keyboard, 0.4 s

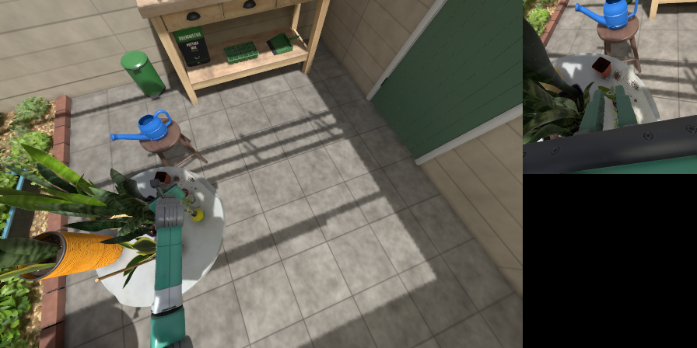R -385 680 197, -49 66 57, 76 0 66, 17. Camera 1524, 0 93 36, 100 0 0

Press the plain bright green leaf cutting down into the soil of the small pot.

> d3 r4 s3 z38
